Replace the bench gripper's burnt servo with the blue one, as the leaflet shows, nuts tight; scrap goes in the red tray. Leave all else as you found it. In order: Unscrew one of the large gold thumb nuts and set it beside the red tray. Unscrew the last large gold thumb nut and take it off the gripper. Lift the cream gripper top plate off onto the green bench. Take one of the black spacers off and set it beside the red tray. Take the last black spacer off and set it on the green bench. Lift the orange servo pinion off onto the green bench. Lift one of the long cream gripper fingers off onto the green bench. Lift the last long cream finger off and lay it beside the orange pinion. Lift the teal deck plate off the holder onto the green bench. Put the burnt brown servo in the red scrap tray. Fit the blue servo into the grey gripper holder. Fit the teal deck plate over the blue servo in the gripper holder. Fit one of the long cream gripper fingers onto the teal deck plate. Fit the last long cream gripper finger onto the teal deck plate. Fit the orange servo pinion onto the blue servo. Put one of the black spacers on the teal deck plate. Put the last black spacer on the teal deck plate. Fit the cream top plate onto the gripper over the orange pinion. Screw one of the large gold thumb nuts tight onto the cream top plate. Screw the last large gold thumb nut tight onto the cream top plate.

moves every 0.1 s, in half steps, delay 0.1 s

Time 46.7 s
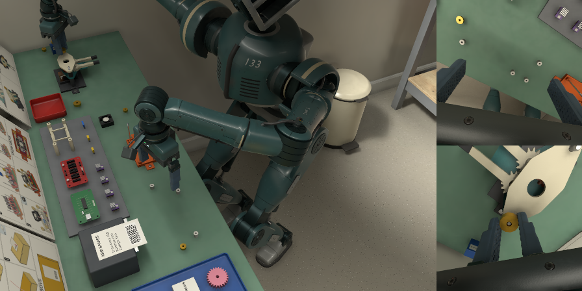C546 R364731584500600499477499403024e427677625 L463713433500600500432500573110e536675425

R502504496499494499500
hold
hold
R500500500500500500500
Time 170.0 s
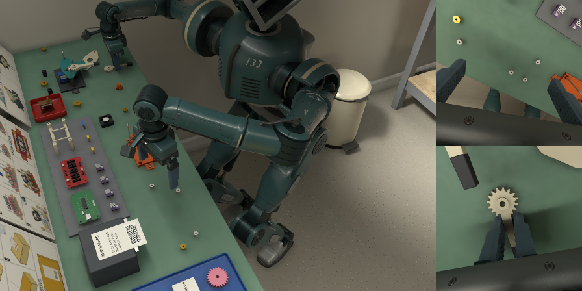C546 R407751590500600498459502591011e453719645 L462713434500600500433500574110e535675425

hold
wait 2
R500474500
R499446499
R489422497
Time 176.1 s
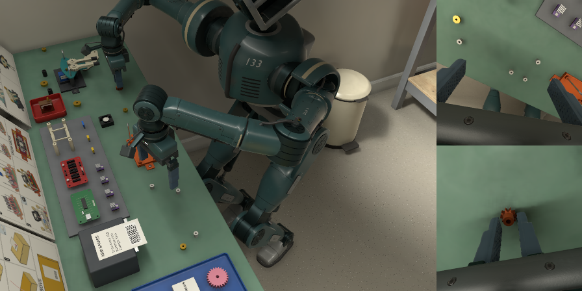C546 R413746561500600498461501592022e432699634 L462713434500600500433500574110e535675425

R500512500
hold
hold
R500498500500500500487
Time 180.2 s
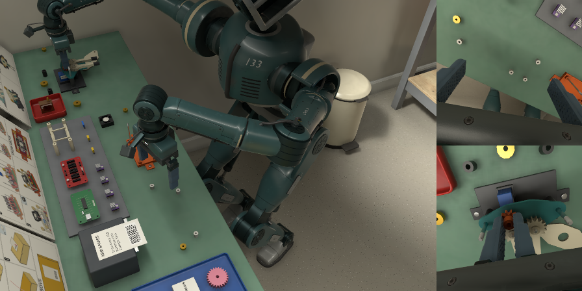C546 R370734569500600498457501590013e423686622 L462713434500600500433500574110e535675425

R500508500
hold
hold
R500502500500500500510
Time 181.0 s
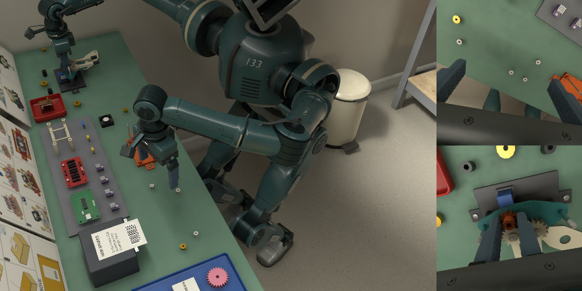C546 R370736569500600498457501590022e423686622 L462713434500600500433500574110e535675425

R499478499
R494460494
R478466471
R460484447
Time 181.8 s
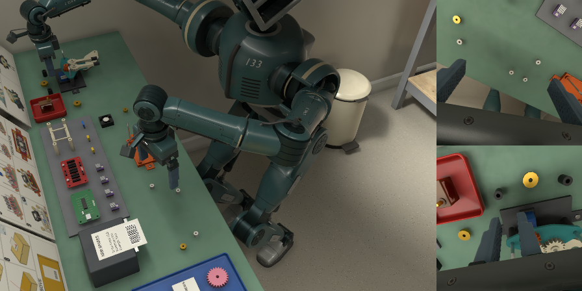C546 R360733556501600498457502590022e416676604 L462713434500600500433500574110e535675425

R492542491
R497526497
R500512500
hold
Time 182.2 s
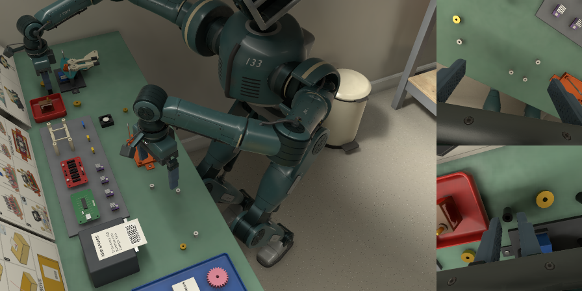C546 R357742552500600498458502591022e415676598 L462713434500600500433500574110e535675425

hold
hold
R501512499
R504522496500500503500e500498497
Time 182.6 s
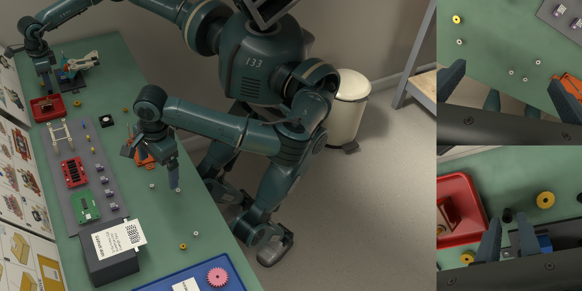C546 R357743552500600498458502591022e415676599 L462713434500600500433500574110e535675425

R503524497e500494494
R501518499500500500500e499496493
R500510500
hold
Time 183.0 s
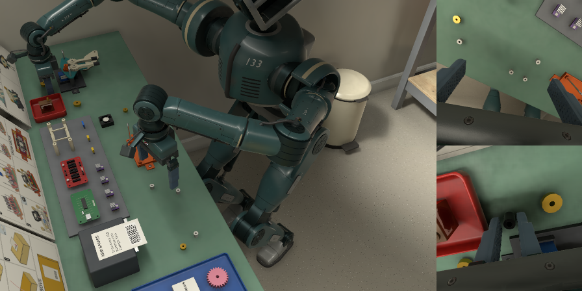C546 R358748551500600498458501591022e415675598 L462713434500600500433500574110e535675425

hold
R500500500500500500488
hold
hold
R499500501500500500494
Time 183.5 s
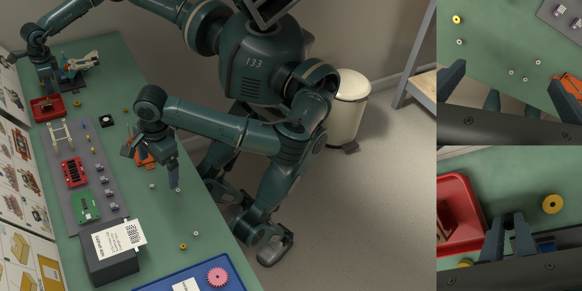C546 R358748551500600498458501591014e415675597 L462713434500600500433500574110e535675425

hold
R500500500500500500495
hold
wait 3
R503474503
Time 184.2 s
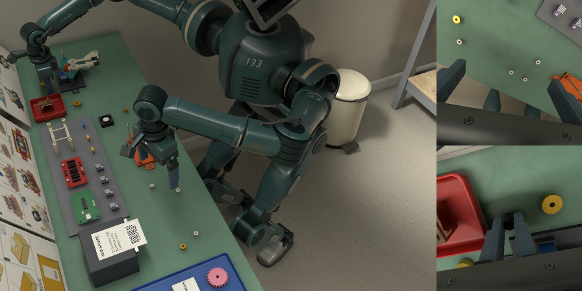C546 R358748552499600498458501591014e415675597 L462713434500600500433500574110e535675425

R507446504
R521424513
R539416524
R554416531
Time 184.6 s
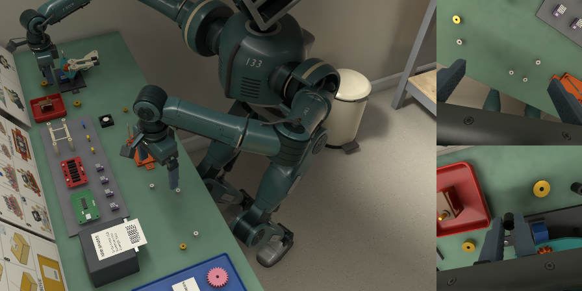C546 R361735554499600498458501591015e417671601 L462713434500600500433500574110e535675425

R560430537e532496566
R553460533e524512557
R542488524
R524506513
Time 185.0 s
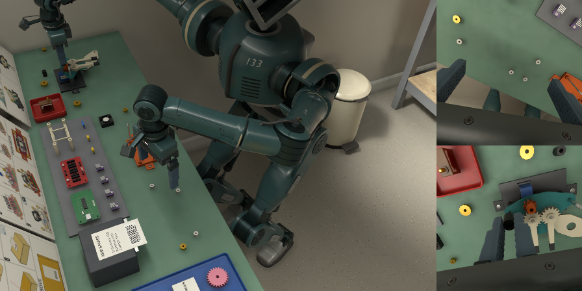C546 R372723560499600498457501590014e424670615 L462713434500600500433500574110e535675425

R508512506
R500510500
hold
hold
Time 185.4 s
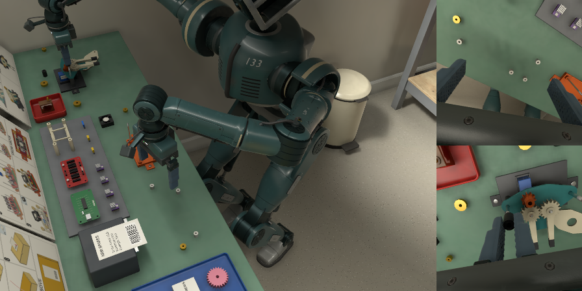C546 R375725562499600498457501590014e425672618 L462713434500600500433500574110e535675425

R500500500
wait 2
R501502499
R503502497499502499500
R503504497
R501508499
R500512500
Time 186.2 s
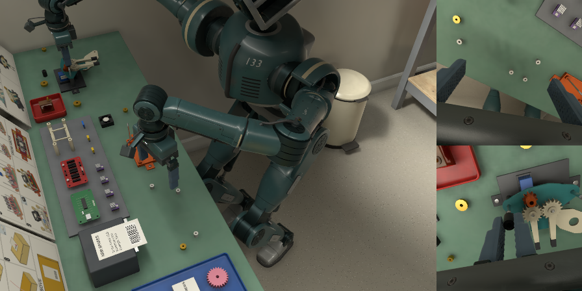C546 R375725561500600498458502591014e425672618 L462713434500600500433500574110e535675425

R500512500
R500512500
R500512500
R500512500
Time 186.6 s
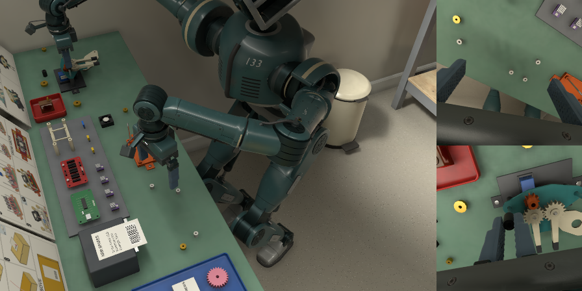C546 R375728561500600498458502591014e425673618 L462713434500600500433500574110e535675425

R500510500
R500512500
R500518500
R500522500
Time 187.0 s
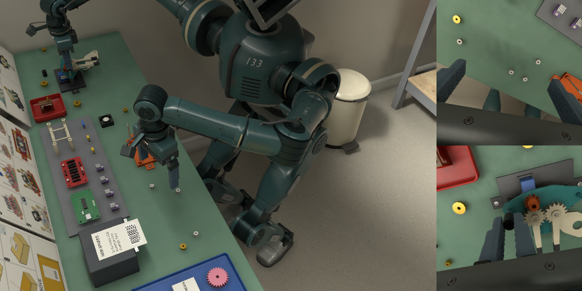C546 R375729561499600498458502591014e424673618 L462713434500600500433500574110e535675425

R500498500
hold
R500490500
hold
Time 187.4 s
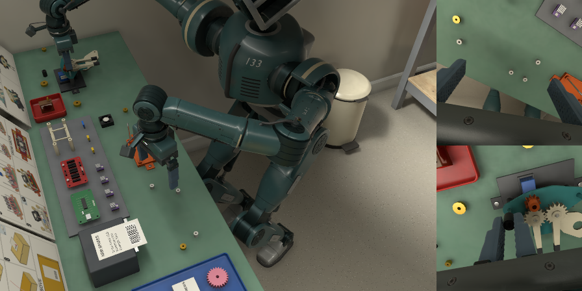C546 R375729561500600498458502591014e424673618 L462713434500600500433500574110e535675425

hold
hold
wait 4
R500502500
hold
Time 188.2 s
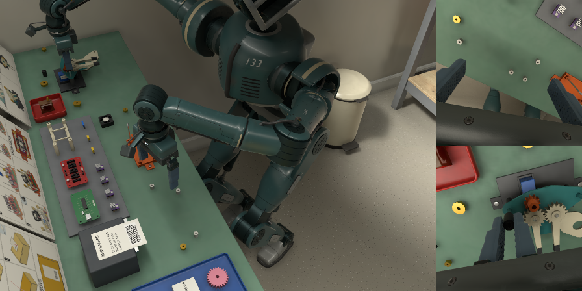C546 R375729561500600498458502591014e424673618 L462713434500600500433500574110e535675425

R499504501
R500508500
R500510500
R500510500
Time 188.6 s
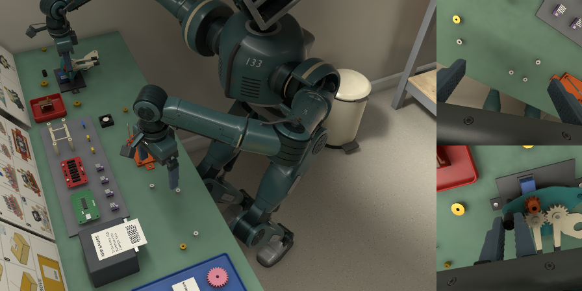C546 R375731561500600498458502591014e424673618 L462713434500600500433500574110e535675425

R500512500
R500512500
R500512500
R500512500
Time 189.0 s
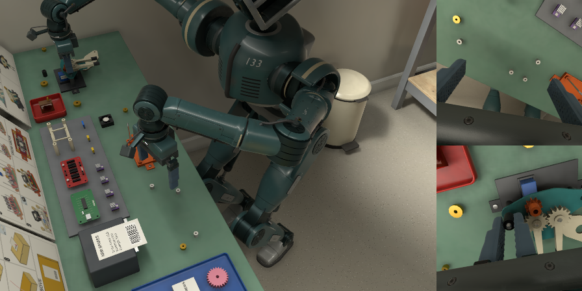C546 R375733561500600498458502591014e424674618 L462713434500600500433500574110e535675425

R501512499
R501510499
R500508500
R500506500
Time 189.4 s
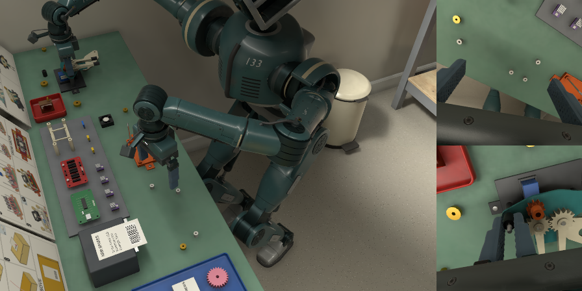C546 R375735561500600498458502591014e424675618 L462713434500600500433500574110e535675425

R500504500
hold
hold
R500502500501500499510
R500502500501500499509
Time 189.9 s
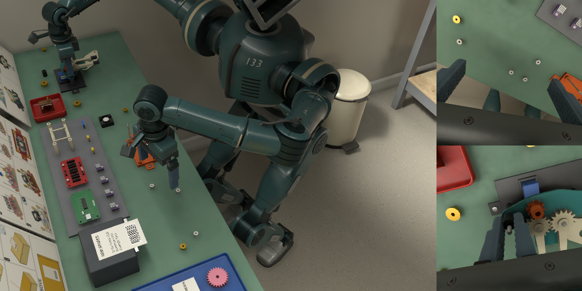C546 R375736561500600498458502591014e424675618 L462713434500600500433500574110e535675425

hold
hold
R500490500
R500464500
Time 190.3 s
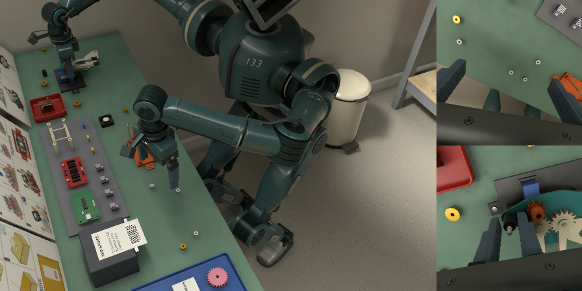C546 R375736561500600498458502591023e424675618 L462713434500600500433500574110e535675425

R490442507
R464438520
R440458532
R424498542501498501500
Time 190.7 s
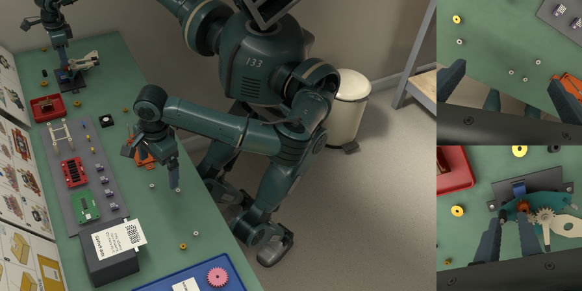C546 R370724564500600498458502591023e424671616 L462713434500600500433500574110e535675425

R415530547
R412546547
R425554540
R448566527
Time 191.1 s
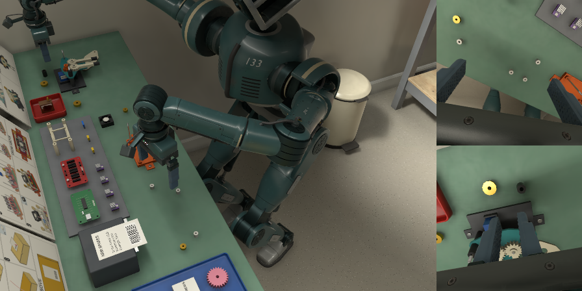C546 R352731574501600498458502591023e420672608 L462713434500600500433500574110e535675425

R471564513
R489546505
R497526503
hold
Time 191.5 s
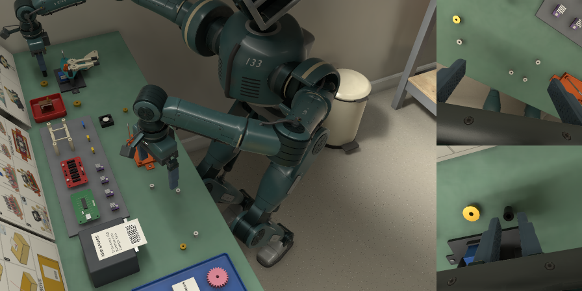C546 R346742577500600498458502591023e416677603 L462713434500600500433500574110e535675425

hold
hold
R500512497
R502524496500498500500
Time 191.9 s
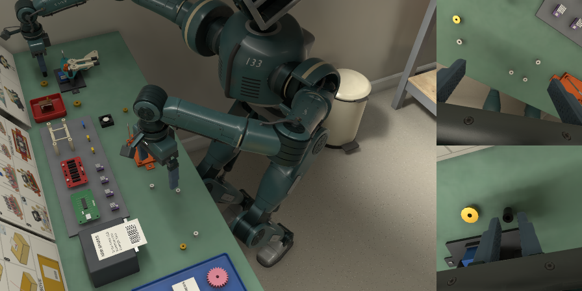C546 R346743577500600498458501591023e416678603 L462713434500600500433500574110e535675425

R500524497
R500518500
R500510500
hold
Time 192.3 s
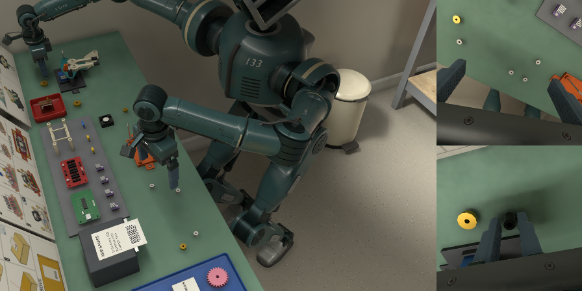C546 R346748576500600498457501590023e415679603 L462713434500600500433500574110e535675425

hold
R500500500500500500487
hold
hold
hold
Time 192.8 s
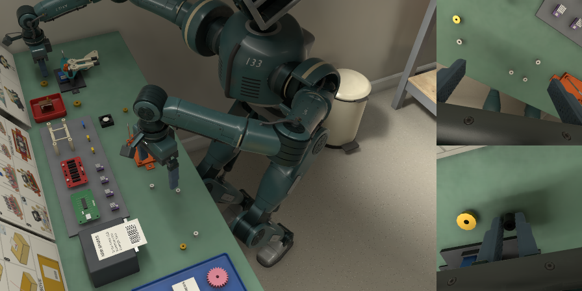C546 R346748576500600498457502590018e415679603 L462713434500600500433500574110e535675425

R500500500500500500494
hold
R500500500500500500504
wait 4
R503472500e505494509
R507444504e511486517
R522424512
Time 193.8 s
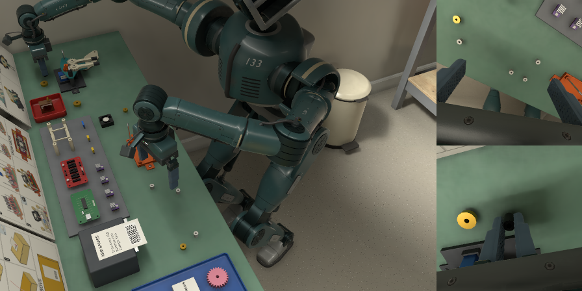C546 R346746576500600498457501590014e415679603 L462713434500600500433500574110e535675425

R539416521500502500500
R556418527
R563430531
R557460528
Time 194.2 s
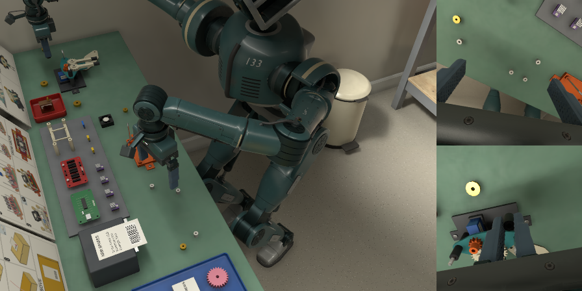C546 R352731580499600498457501590014e422674614 L462713434500600500433500574110e535675425

R545490521e520530544
R525508512e508530526
R507514504500500497500
R500510500
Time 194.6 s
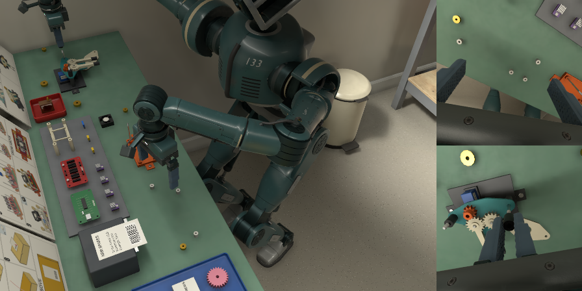C546 R364724585499600498457501590014e427679625 L462713434500600500433500574110e535675425

hold
R500502500
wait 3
R501500499
R500502497
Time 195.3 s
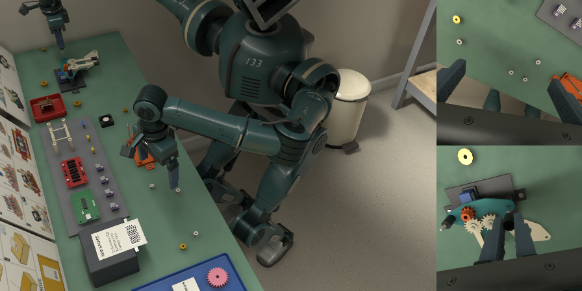C546 R364725585500600498457502590014e427679625 L462713434500600500433500574110e535675425

R500504497
R500508500
R500512500
R500512500
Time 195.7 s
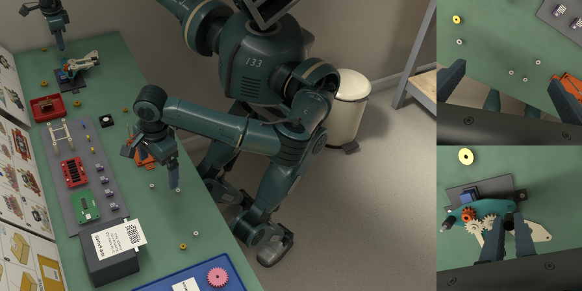C546 R364726585500600498457502590014e427679625 L462713434500600500433500574110e535675425

R500512500
R500512500
R500510500
R500510500
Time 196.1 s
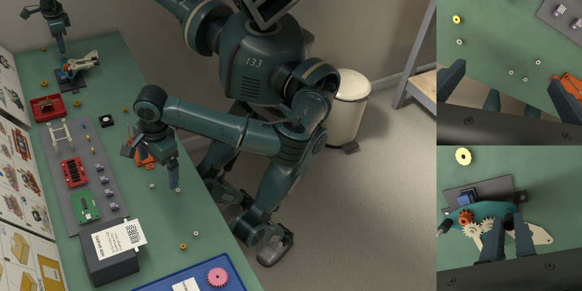C546 R364729584500600498457502590014e427680625 L462713434500600500433500574110e535675425

R500512500
R500512500
R500512500
R500512500
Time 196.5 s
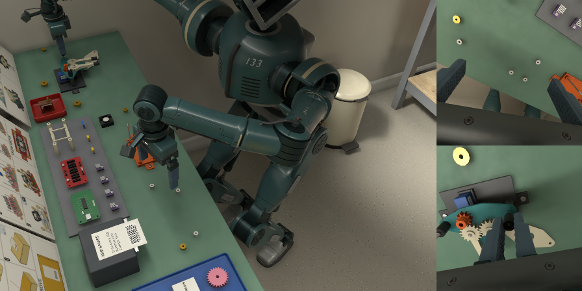C546 R364731584500600498457502590014e427681625 L462713434500600500433500574110e535675425

R500512500
R500510500
R500510500
R500512500
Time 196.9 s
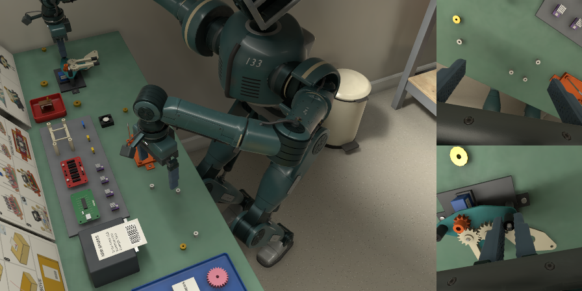C546 R364734584500600498457502590014e427682625 L462713434500600500433500574110e535675425

R500512500
R500508500
R500504500
hold
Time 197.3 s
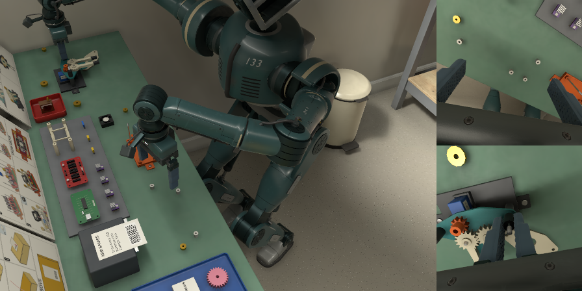C546 R364736584500600498457502590014e427683626 L462713434500600500433500574110e535675425

hold
R500502500500500500510
R500502500500500500509
hold
hold
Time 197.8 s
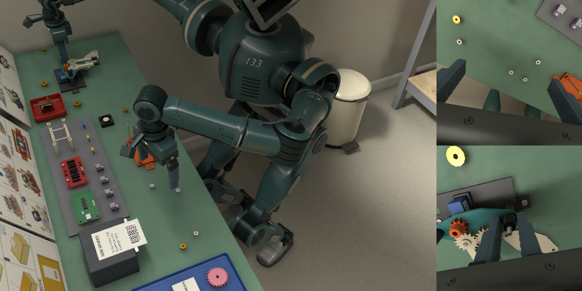C546 R364737584500600498457502590023e427683626 L462713434500600500433500574110e535675425

R500492500
R503474503500496500500
R510462507500484500539
R526478522500456500500
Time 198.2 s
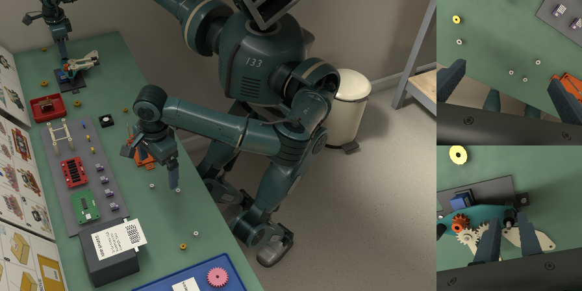C546 R364733585500600498455501589023e427682626 L462713434500600500433500574110e535675425

R541500535501430499500
R547514538501418499500
R549522537500418500500e523626522
R546536534500422500500e529602516
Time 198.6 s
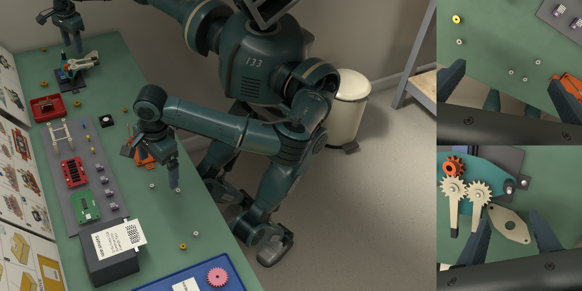C546 R373733592499600498416501555056e431698633 L462713434500600500433500574110e535675425

R542550532501430499500e536564521
R528556521501454499500e533532521
R514552512501478499500e524510516
R504536504e512498510
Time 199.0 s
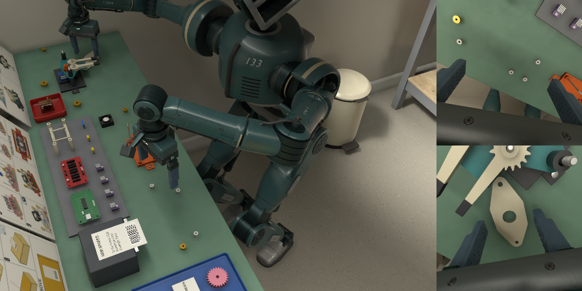C546 R380743598499600498401500515062e438714637 L462713434500600500433500574110e535675425

R500520500e506496506
R500508500
hold
hold
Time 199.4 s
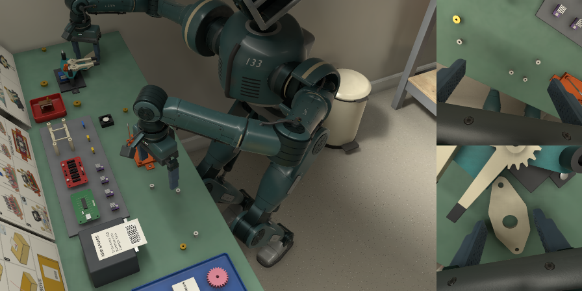C546 R380747598500600498401500514062e440714638 L462713434500600500433500574110e535675425

R501508504
R503516511500502500500
R501518510
R500514503
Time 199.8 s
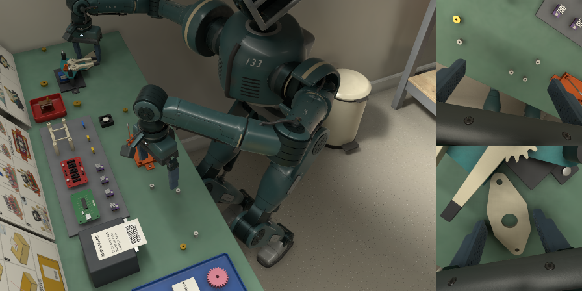C546 R381749600500600498401500515062e441716639 L462713434500600500433500574110e535675425

R500508500
hold
hold
R501500499500500500483
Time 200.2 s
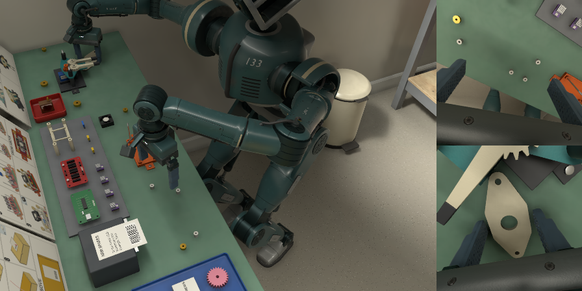C546 R380751600500600498401500515062e441716639 L462713434500600500433500574110e535675425

hold
R500500500
hold
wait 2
R502484514500500500490
